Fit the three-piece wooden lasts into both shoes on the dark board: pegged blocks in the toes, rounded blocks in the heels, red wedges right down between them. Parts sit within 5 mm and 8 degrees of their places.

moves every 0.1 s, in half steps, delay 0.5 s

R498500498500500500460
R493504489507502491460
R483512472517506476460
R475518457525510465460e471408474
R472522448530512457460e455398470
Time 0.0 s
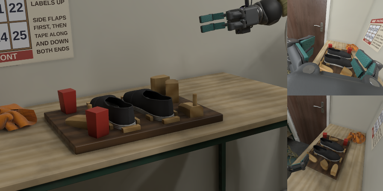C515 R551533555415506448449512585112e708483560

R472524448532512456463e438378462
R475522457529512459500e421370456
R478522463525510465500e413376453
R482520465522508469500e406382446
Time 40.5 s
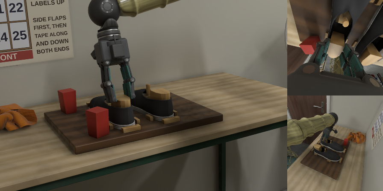C515 R481573515514595473590499544044e584495567

R477452473524486521500e492448481
R458460450544474536500e477420461
R448474435555466541500e461408443
R448492437555466539500e452414433
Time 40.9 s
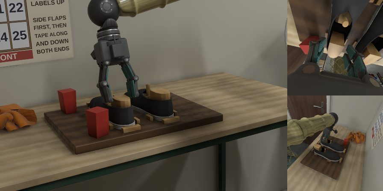C515 R481572515514595473590499544063e585494567

R454502448548472532500e452434437
R467508459535480523500
R481514473519490512500
R491518489
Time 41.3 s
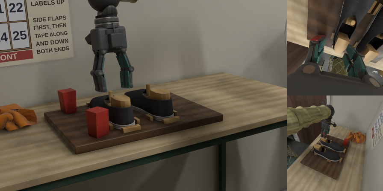C515 R475563508498600495583504555063e580480559

R496514498502500500500
R500508500
hold
hold
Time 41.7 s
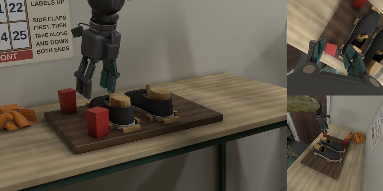C515 R466564497477594523571500571063e572470548

R500500500
hold
R500502498
R502514500
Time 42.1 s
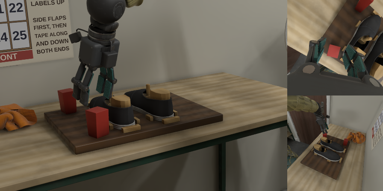C515 R466567496476594525571499571063e570470548

R502528500e495518505
R502536498e493524507
R502538498
R502530498500500502500
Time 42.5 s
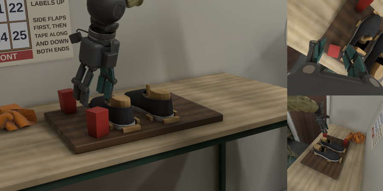C515 R466567496476594525571499571063e570470548

R502524498
R502514500
hold
hold
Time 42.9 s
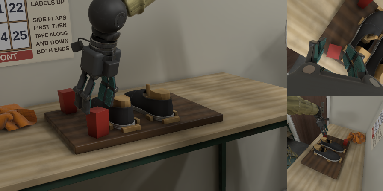C515 R466574496476594525571499571063e569474548

hold
R500500500500500500466
hold
hold
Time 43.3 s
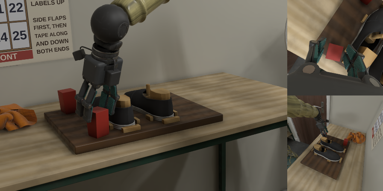C515 R466577496476594524571500571063e568475548

hold
hold
hold
R500486500
R500460500e512484502
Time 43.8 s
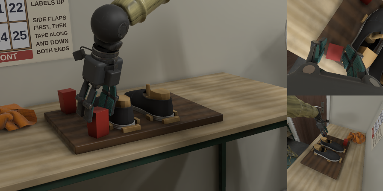C515 R466577496476594524571500571040e568475548

R501432506500502500500e522472503
R506408515500506500500e532458502
R510402532500512500500e542452503
R518412553500518500500e547458508
R525438572500526500500e551470514
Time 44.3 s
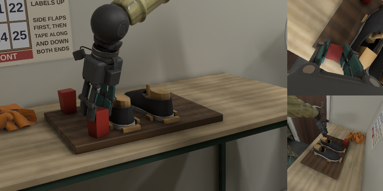C515 R466575496476594524571500571040e569474549

R531470587500532498500e548482520
R529494586500532498500e540494521
R523504571500526500500e532500518
R518510551502516500500e520504515
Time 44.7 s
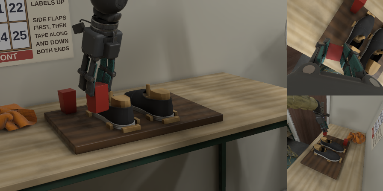C515 R468556501477594526575500566040e578465550

R510514530
R504514513
R502512502
R500506500
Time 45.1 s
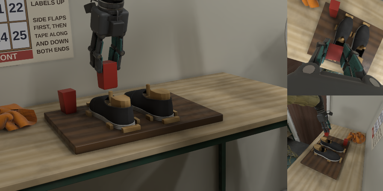C515 R474551519483594529588500548040e587463554

hold
hold
hold
R498520498
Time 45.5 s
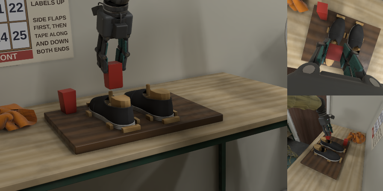C515 R476554525485594531590500544040e588464556

R498540498
R498552500e485528506
R498552500e487532508
R500550498e487528506
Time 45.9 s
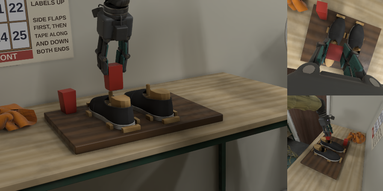C515 R476554525485594531590500544040e588464556

R502546498
R502538496
R503544494
R503546494
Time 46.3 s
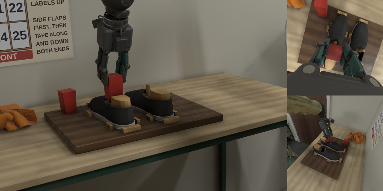C515 R476564524485594531590500544040e585469557

R503540494e489526507
R502520496
R502502498
hold
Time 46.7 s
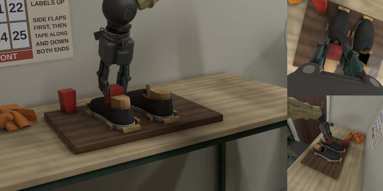C515 R476571524484593532590501544040e583471557

hold
R500500500500500500500
hold
hold
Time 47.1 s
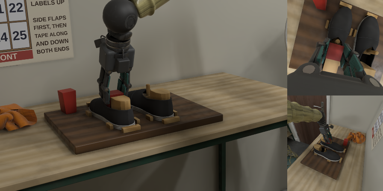C515 R476574524484594531590500544040e582474558

R500500498
R500500500
hold
hold
hold
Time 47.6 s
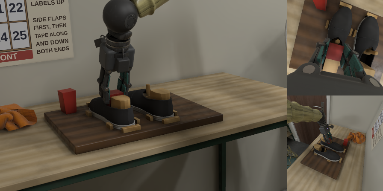C515 R476574524484594532590500544040e582473558

R500500500
hold
hold
hold
hold
R500500500500500500522
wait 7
R500490498
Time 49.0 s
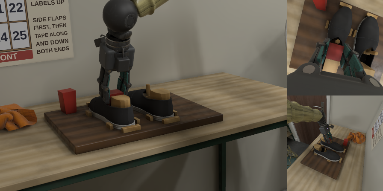C515 R476574524484594531590501544040e583473558

R500468498498500498500
R498442500498504498500e513476496
R491426507498514500500e509472491
R473432519494532499500e492478483
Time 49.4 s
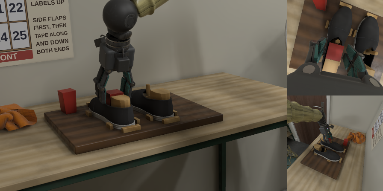C515 R476574524484594531590501544062e583473558

R447460538490560499500e459500475
R429488547490578499500e430522467
R425498553492586497500e418528459
R427498551496588498500e414532451
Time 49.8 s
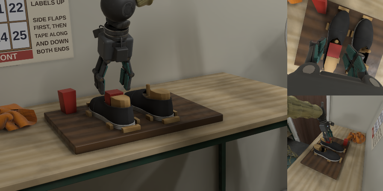C515 R475563525486594531591501540062e584469556

R427500551502588496500e409538442
R427506551507584495500e403550437
R429510547511580495500e404558433
R440518543511568495500
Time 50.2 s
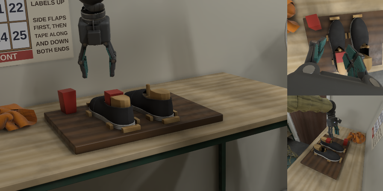C515 R462558534503596526599500489062e572471550

R454526532510548497500
R469532522508528497500
R484530512506512499500
R495524505
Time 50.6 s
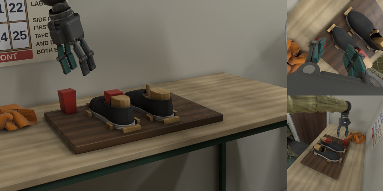C515 R447559545522595520573497432062e552482537

R500514502
R500508500
hold
hold
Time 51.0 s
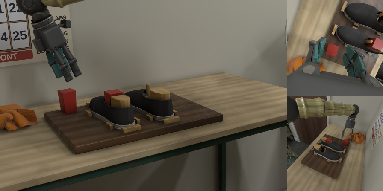C515 R439565550530594518553499415062e540493527

hold
hold
R500514498
R500528498
